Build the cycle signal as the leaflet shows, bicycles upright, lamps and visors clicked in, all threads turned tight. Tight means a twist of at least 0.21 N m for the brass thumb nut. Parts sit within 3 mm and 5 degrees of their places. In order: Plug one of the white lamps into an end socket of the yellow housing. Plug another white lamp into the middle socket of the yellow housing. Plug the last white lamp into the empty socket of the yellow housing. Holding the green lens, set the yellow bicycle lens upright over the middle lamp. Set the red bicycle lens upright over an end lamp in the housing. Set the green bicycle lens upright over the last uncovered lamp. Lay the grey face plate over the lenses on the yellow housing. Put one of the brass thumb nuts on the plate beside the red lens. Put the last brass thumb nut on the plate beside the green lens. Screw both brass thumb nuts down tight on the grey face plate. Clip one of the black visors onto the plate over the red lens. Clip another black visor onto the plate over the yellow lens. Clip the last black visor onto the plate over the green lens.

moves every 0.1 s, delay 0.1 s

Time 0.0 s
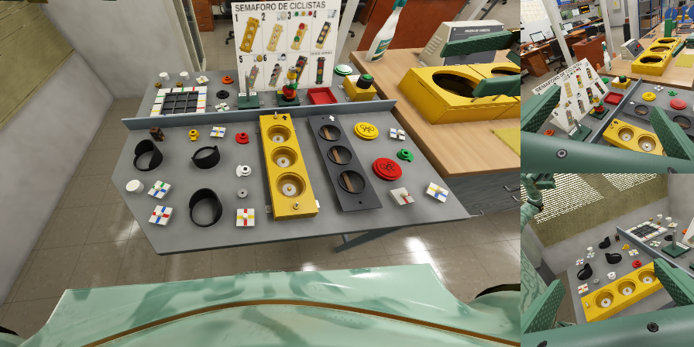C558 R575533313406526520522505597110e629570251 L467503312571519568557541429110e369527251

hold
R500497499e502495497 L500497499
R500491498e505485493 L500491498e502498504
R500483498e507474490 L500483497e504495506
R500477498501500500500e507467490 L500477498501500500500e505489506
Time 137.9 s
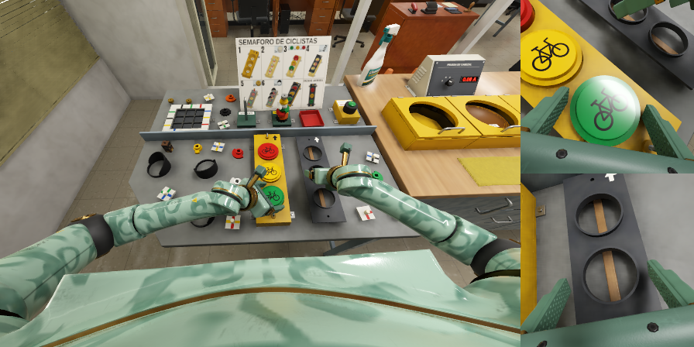C558 R557637333498579562600499504096e613590253 L512634307556573538556500417091e411595265

R500507506
R500502502
R500500500501501500500
hold
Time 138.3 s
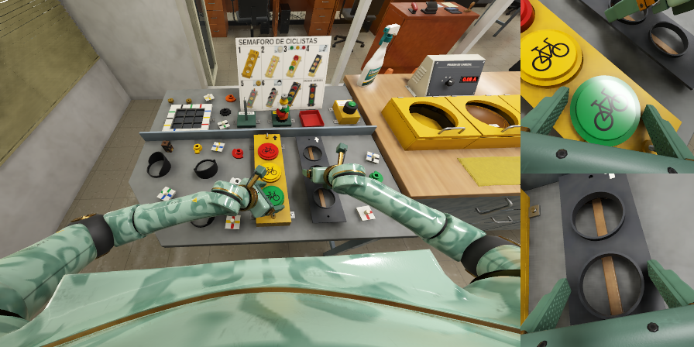C558 R557640335498579562600500504096e612591253 L512634307556573538556500417091e411595265

hold
R500499499499500501460
R500499499499500500460
R500500500500500500460
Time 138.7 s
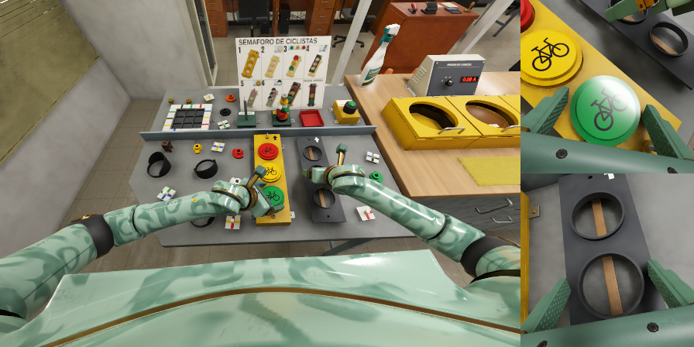C558 R557640335498579562600500503082e612591253 L512634307556573538556500417091e411595265

R500500500501500500490
R500500500500500500490
R500500500500500500490
hold
hold
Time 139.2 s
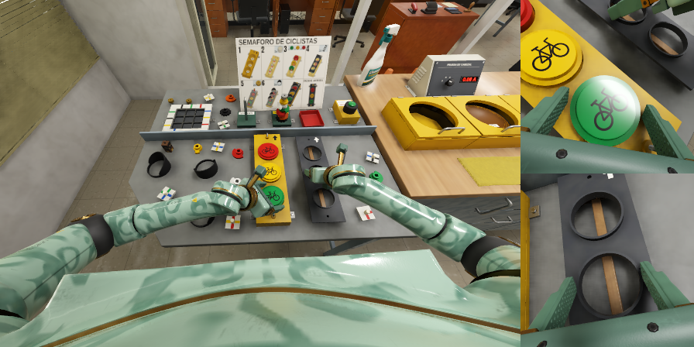C558 R557640335498578562600500503079e612591253 L512634308556573538556500417091e411595265

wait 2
R500488500 L499486500
R500475499 L495474498498499500460
R497466500 L481473494494494501460
R491465499 L465479490490489502460e478491494
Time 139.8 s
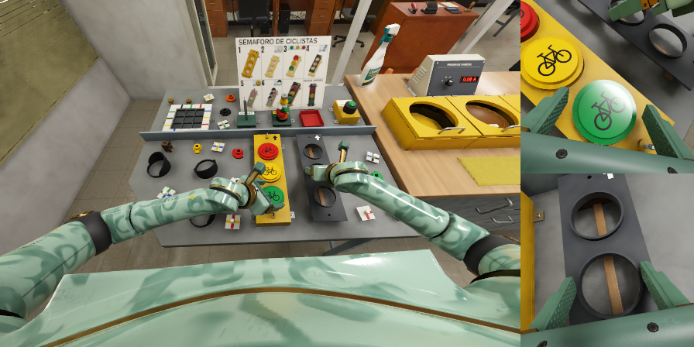C558 R557634335498579562600500503079e613589255 L510628307556574538557498418071e408592266

R476469498 L452483486487485503500e471490488
R461478497 L446486484486482503500
R453485497e459525515 L443488484486481504500
R454488497501499500500e457523513 L443488485486480504500
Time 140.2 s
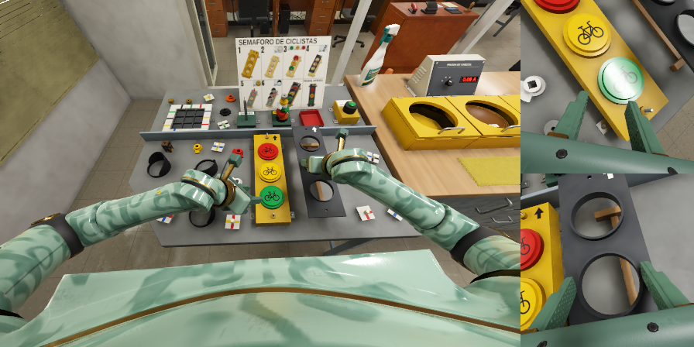C558 R546623334498578562600500503079e603595261 L490621301545582535575487435046e395587261

R463491497 L445489490487480505500
R474493498 L448490497488479505500
R486497499 L447491503489479505500
R495499499501500501500 L444493505489478506500
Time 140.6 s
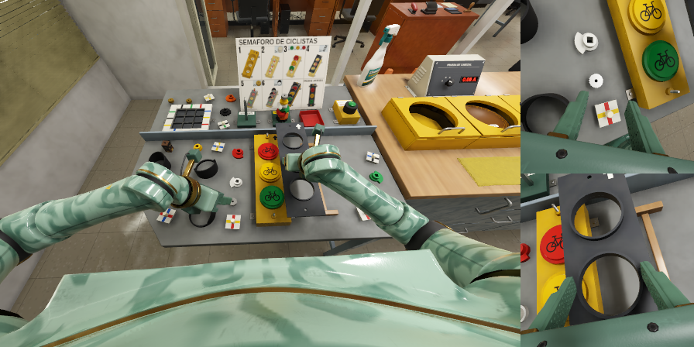C558 R531619333498578562600500504079e591600264 L467616298530590531591482462046e382575256

L439494502490478506500
L435495498491478506500
L432496493492477506500
L431497488493477506500
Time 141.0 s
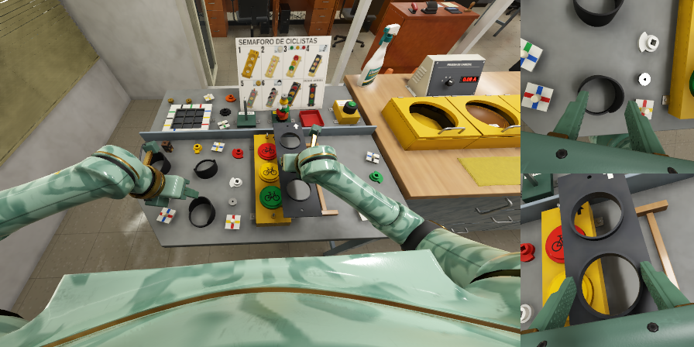C558 R531620333497578563600501504079e591600264 L441613298514596525599487495046e370560245

L431498483495477507500
L431499478495477507500
L434500473496478507500
L437501470497478508500
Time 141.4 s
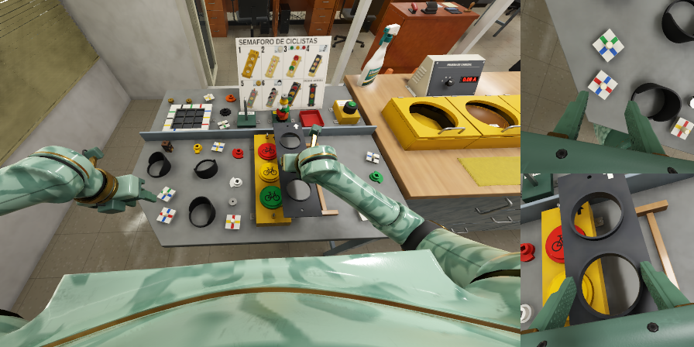C558 R531620333497578563600501504079e592600264 L412613290498598520596496529046e363540227

L442502467498477508500
L447503466499477508500
L453504465500478509500
L456506466500478509500
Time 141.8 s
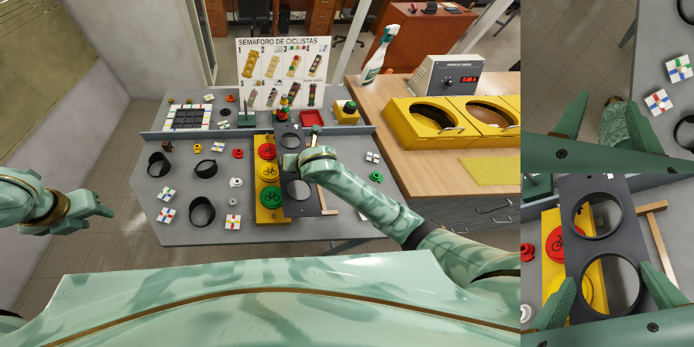C558 R531620333497578563600501504079e592600264 L388614276481597514581507558046e364523215

L453507471501478509500
L448508478503478510500
L445510482504478510500e502496493
L444510483504478510500e500500494
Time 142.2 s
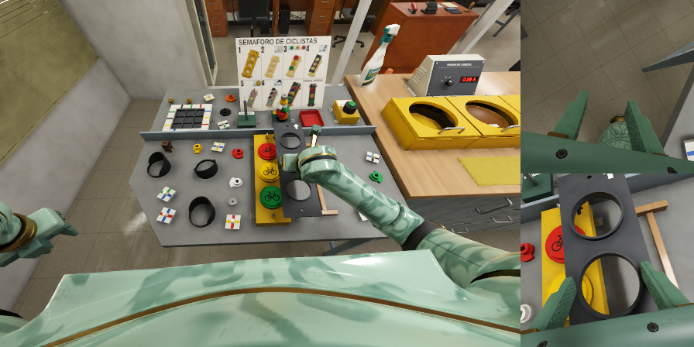C558 R531620333497578563600501504079e592600264 L368617265465593508557514581046e366517211

L444511483505479510500e500504499
L444512483506479511500e498506502
L445513484507480511500e497511503
L445513484508481512500e497513504
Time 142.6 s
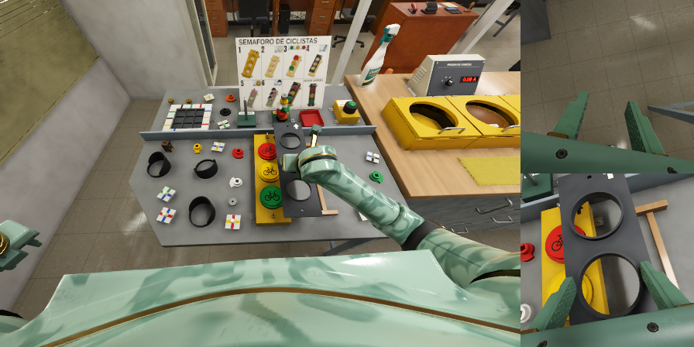C558 R531620333497578563600501504079e592600264 L344622257450587502527513596046e365519211

L447514485508482511500e497515505
L451513486508483511500
L460510489507486509500
L472507492505491507500
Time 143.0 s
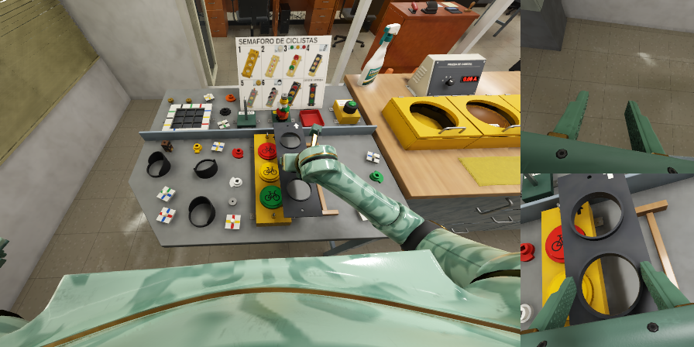C558 R531619333497578563600500504079e591600264 L322627251437578497500504600046e364525213

L486504496503495504500
hold
L501500501500500500500
hold
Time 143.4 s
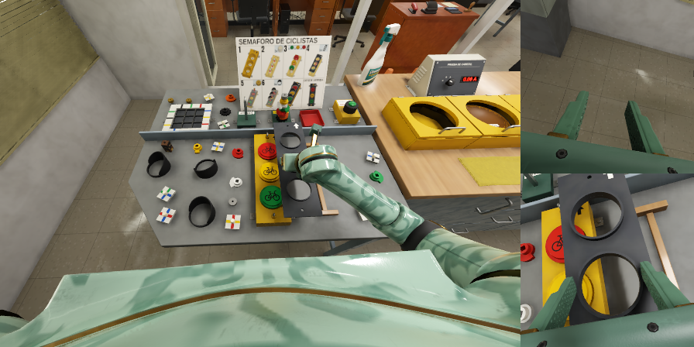C558 R531619333497578563600500504079e591600264 L317629249434575496493500600046e364526214

hold
R490502500
R480505500
R472506500
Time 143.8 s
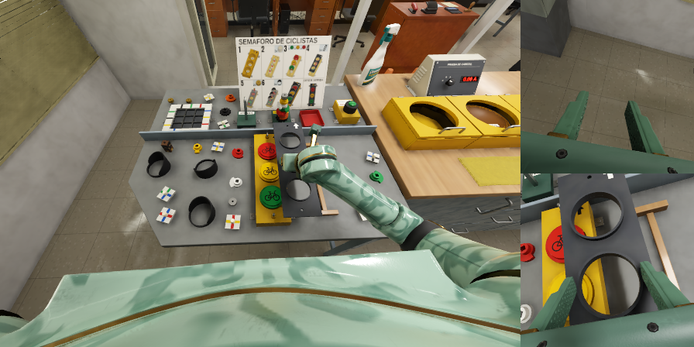C558 R528620333497578563600500504079e588601265 L317629249434575496493500600046e364526214

R470507500
R469508499499500500500
R472507499
R479508499
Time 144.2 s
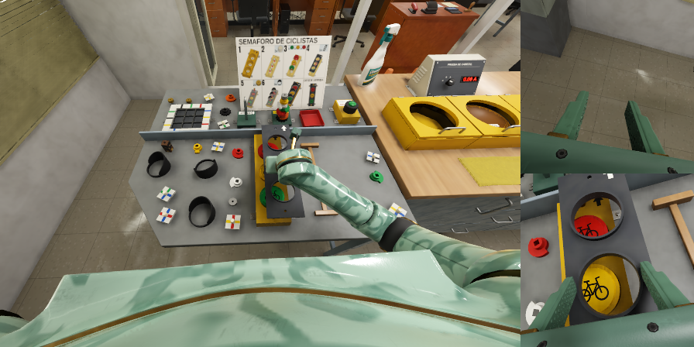C558 R516624333498578562600500503079e576604267 L317629249434575496493500600046e364526214

R488509500
R495506499
hold
R500500499
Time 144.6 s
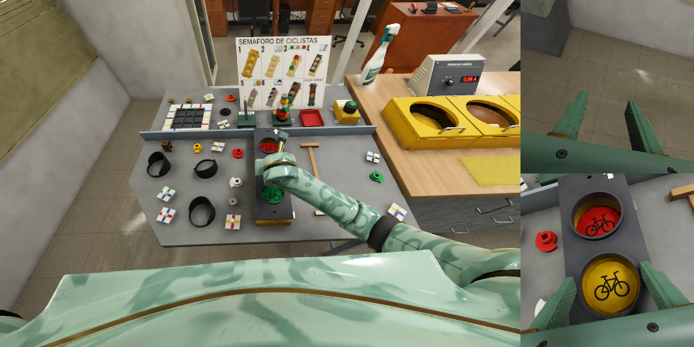C558 R511627333498578562600500504079e574604267 L317629249434575496493500600046e364526214

hold
R500500500
R500505500
R500510500
R501513499
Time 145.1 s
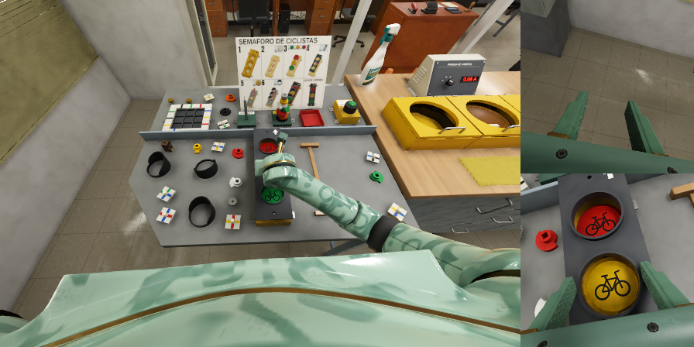C558 R511628333498578562600500504079e575604267 L317629249434575496493500600046e364526214

R500512499
R500507499
R500502500
hold
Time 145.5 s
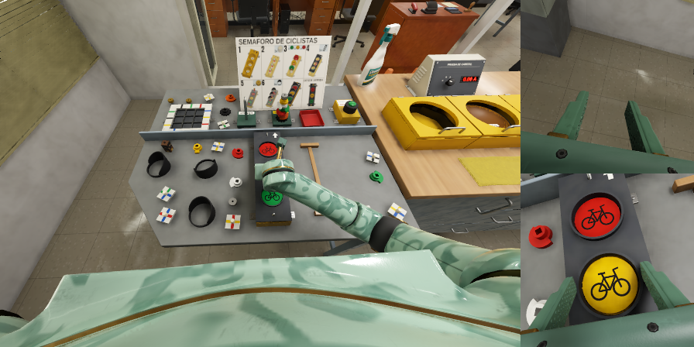C558 R511632333498578563600500504079e576604267 L317629250434575496493500600046e364526214

hold
R500493500
R500484500
R500477500
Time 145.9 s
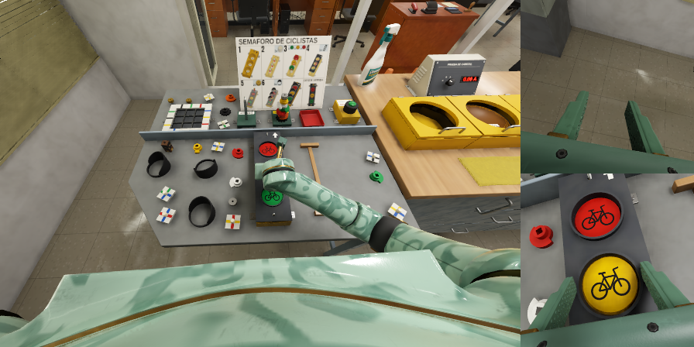C558 R511629333497578562600500504079e575604267 L317629249434575496493500600046e364526214

R501479499
R501487500
hold
R500499500
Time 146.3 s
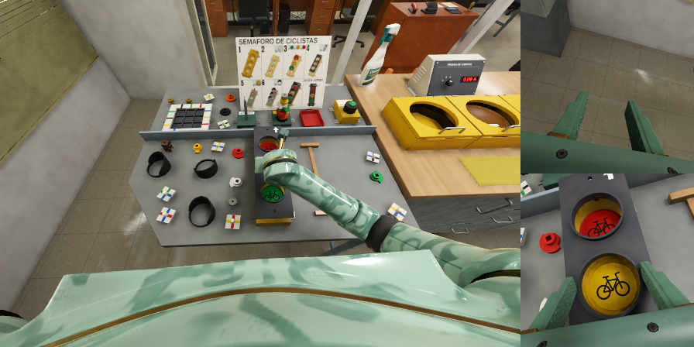C558 R511623333497578562600500504079e573604268 L317629249434575496493500600046e364526214

hold
R501498499
R508492499
R517486500
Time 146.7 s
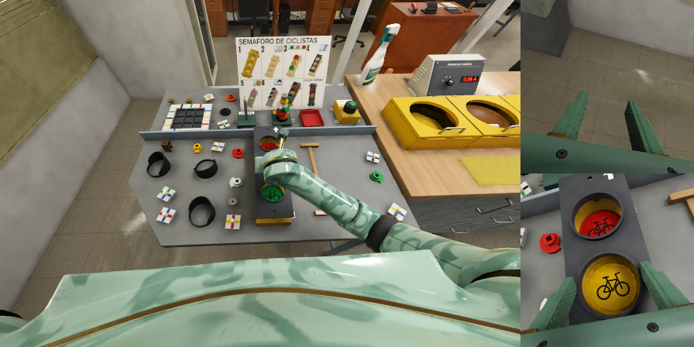C558 R512622333497578562600500504079e574604268 L317629249434575496493500600046e364526214

R532488500
R543494499
R540497499501500500500
R529498499
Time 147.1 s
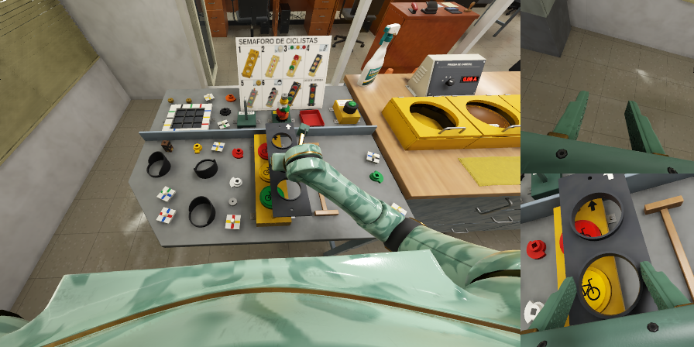C558 R527619333497578563600501504079e587601265 L317629249434575496493500600046e364526214

R515499500
R505499500
hold
hold
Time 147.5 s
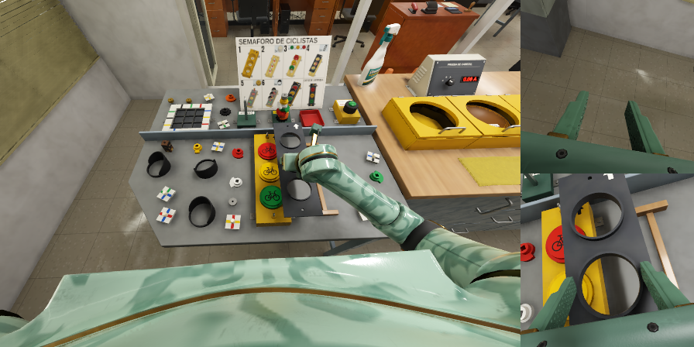C558 R531619333497578563600500504079e591600264 L317629249434575496493500600046e364526214

R491503500
R480506500
R472507500
R469507500
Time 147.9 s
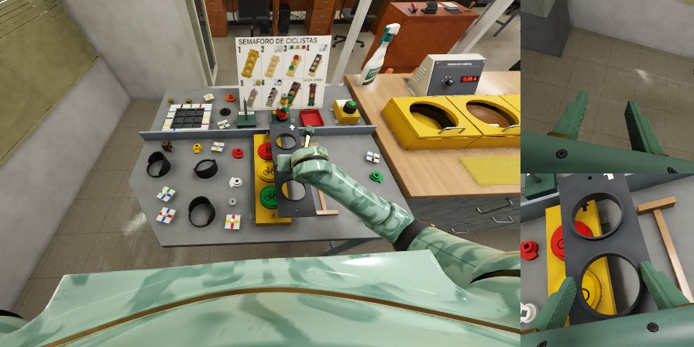C558 R524621333497578563600500504079e585602265 L317629249434575496493500600046e364526214

R469508500501500500500
R472508499
R479509499
R487509499500500501500
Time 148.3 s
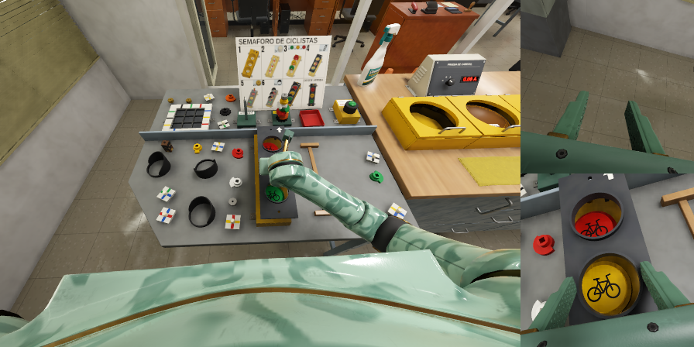C558 R513625333498577563600500503079e576604267 L317629249434575496493500600046e364526214

R495506499
hold
hold
R500499500
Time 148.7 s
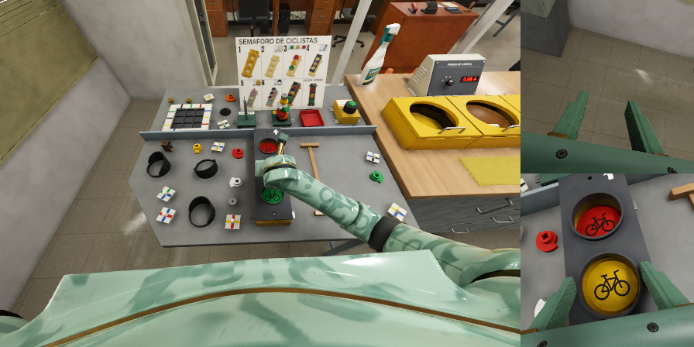C558 R511627333497577563600501503079e575604267 L317629249434575496493500600046e364526214

hold
R500501500
R500504500
R501505500
R501505499
R500505499
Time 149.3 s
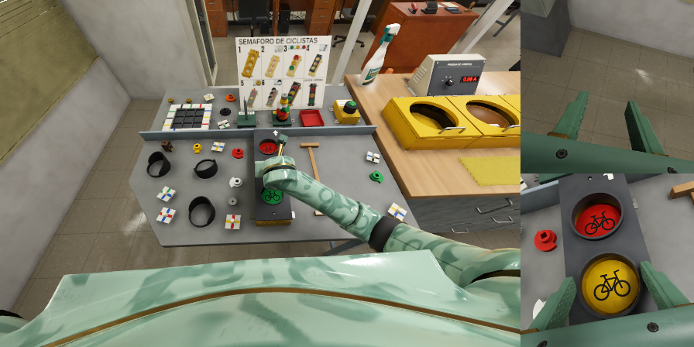C558 R511629333497577563600501503079e576604267 L317629249434575496493500600046e364526214

R500506500
R500505500
R500505500
R500504499
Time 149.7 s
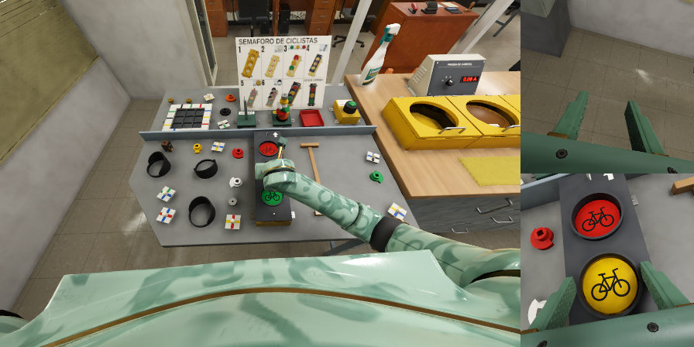C558 R511631333497577563600501503079e576604267 L317629249434575496493500600046e364526214

hold
hold
R500493500
R500484500
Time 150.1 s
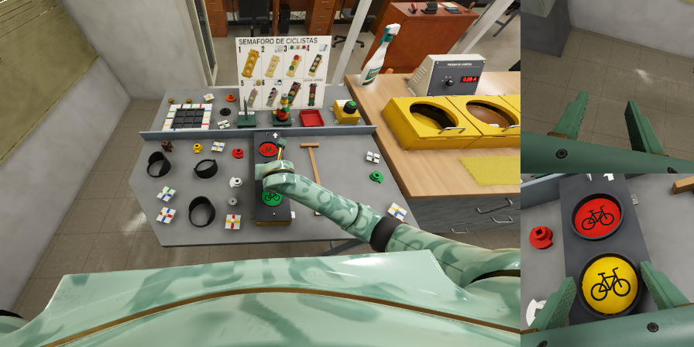C558 R511632333498577564600500503079e576604267 L317629249434575496493500600046e364526214

R501478500
R501479499
R500487500
hold
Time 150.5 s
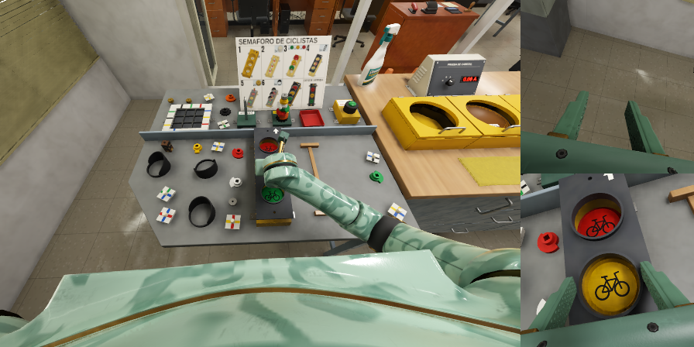C558 R511624333497577563600501504079e574604268 L317629249434575496493500600046e364526214

R500499500
hold
R502498499
R508492499
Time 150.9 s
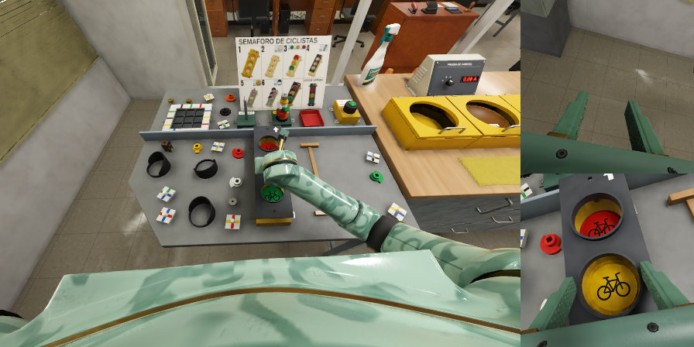C558 R511623333497577563600501503079e574604268 L317629249434575496493500600046e364526214

R517486500
R532488500
R542494499500500499500e535493489
R540497499e534492488
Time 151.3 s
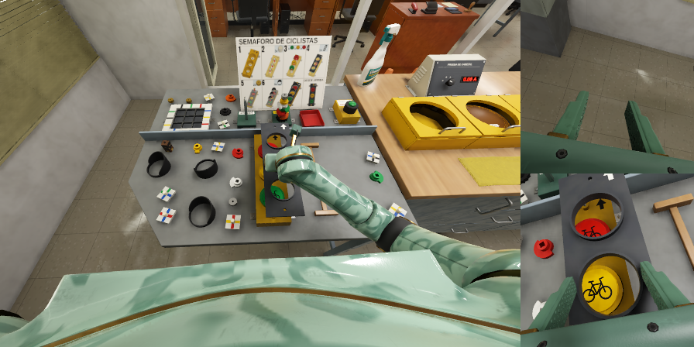C558 R523619333497578563600501504079e584602265 L317629250434575496494500600046e364527214

R530498499
R515499500
hold
hold
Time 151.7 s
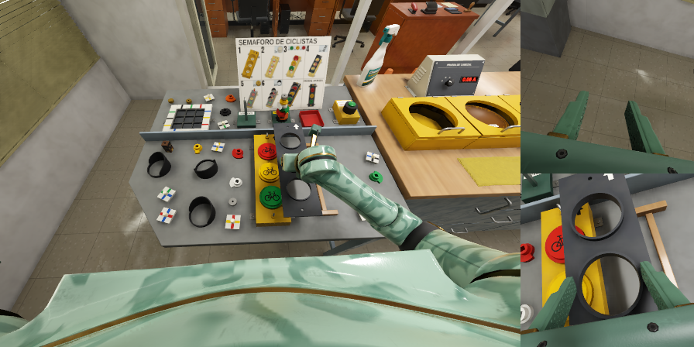C558 R531620333498578563600500503079e591601263 L317630250434575496493500600046e364527214

R500499499
R499500499
R490502499
R480505500
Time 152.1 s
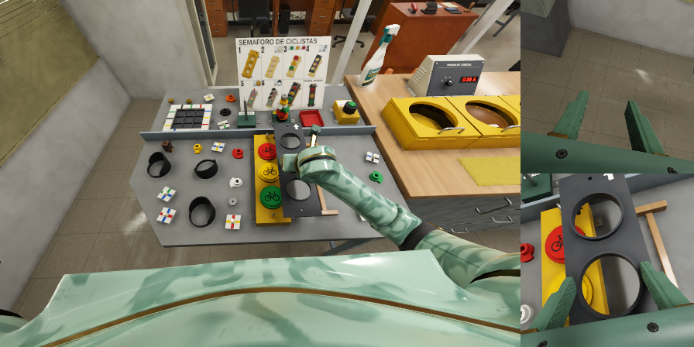C558 R529620333498578563600500503079e589601264 L317629250434575496493500600046e363527214

R473507500501500501500
R470508500
R469508500
R471508500501500501500
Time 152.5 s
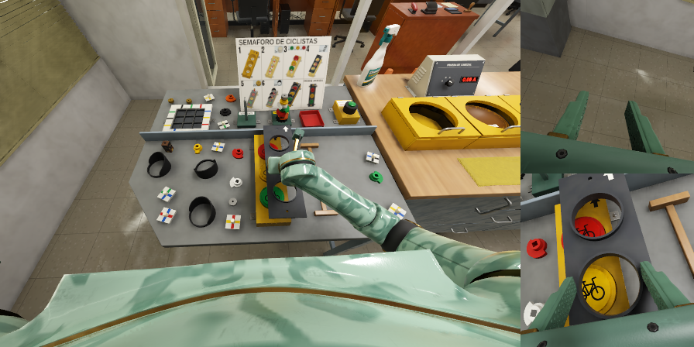C558 R517624333498577564600501503079e579604266 L317629250434575496493500600046e364527214

R479509499
R488509499
R495506499
hold
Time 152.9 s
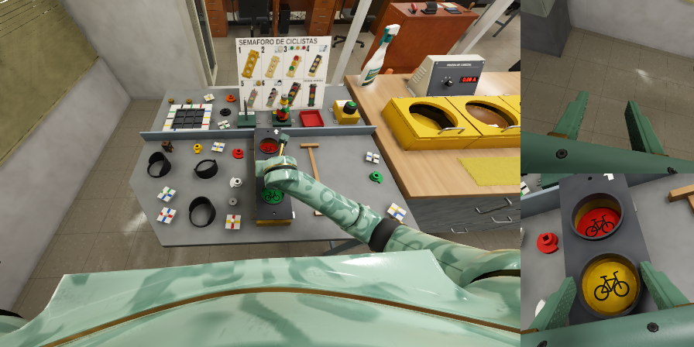C558 R511628333497577564600501503079e575604266 L317629250434575496493500600046e364527214

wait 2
R500500500
R500503500
R500505500
R501505500
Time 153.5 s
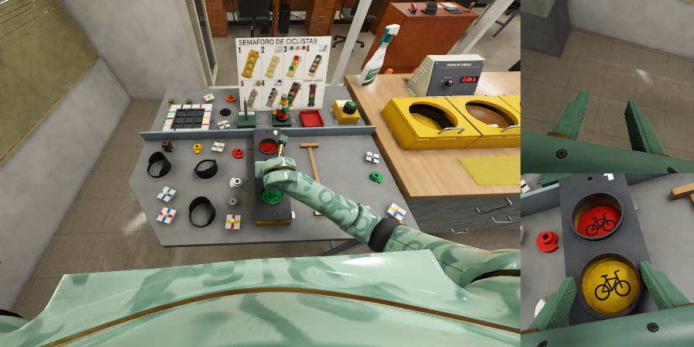C558 R511629333497577564600501503079e575604266 L317629250434575496493500600046e364527214

R501505499
R500505499
R500505500
R500505500
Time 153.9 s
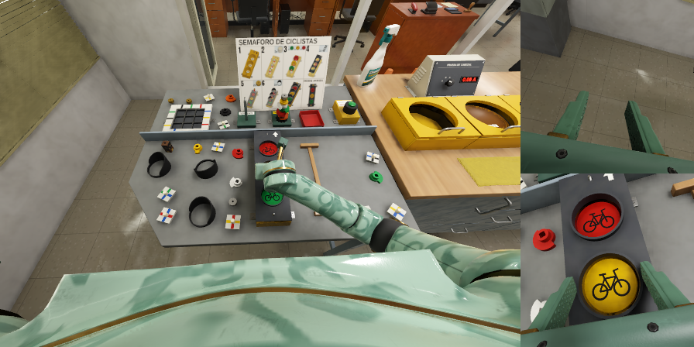C558 R511631333497577564600501503079e576604266 L317629250434575496493500600046e364527214

R500505500
R500503499
R501503499499500501500
hold
